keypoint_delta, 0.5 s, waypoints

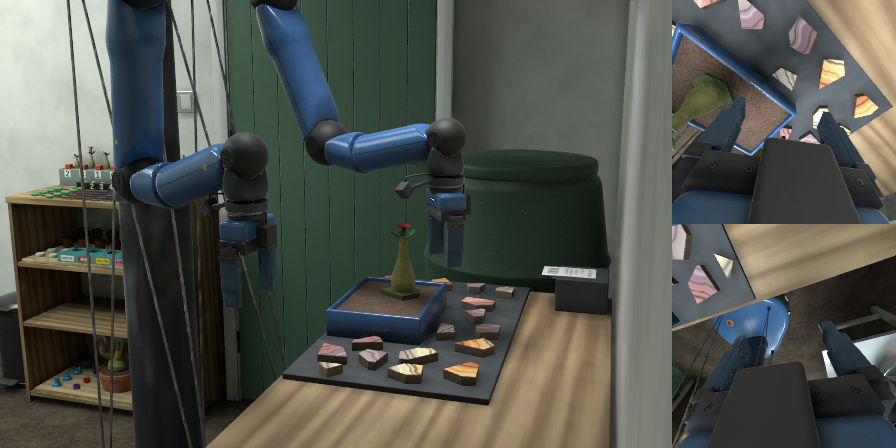R -145 369 1242, 1 100 0, -45 1 -89, 94. L 205 366 1466, 1 100 1, 19 1 -98, 94. Base. Camera 546, 0 20 98, 100 1 0

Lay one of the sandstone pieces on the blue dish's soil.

R507501502498500498496498499 L507503502498500499498501499 B545531596
